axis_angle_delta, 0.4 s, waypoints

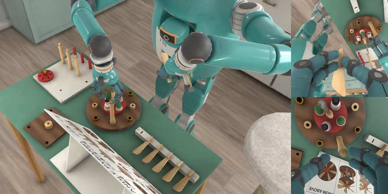R 513 -24 158, -3 6 -100, -40 92 7, 31, tips 0 -25 145, 12 24 146, -12 24 146. L 432 174 337, -29 -41 -86, 81 -59 0, 1, tips 0 10 145, 12 -8 146, -12 -8 147. Base. Camera 1012 501 976, -54 -39 -75, -62 78 4

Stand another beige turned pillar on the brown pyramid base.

right position: -0.6 -6.4 3.6; rotation: -0.56 0.83 -0.01 0.1; thumb: 0.0 0.0 0.0; index: 0.0 0.0 0.0; middle: 0.0 0.0 0.0
left position: 0.0 0.0 0.0; gripper: 0.0; thumb: 0.0 -0.9 -0.4; index: 0.0 0.8 -0.3; middle: 0.0 1.0 -0.5
base: 0.0 0.0 0.0
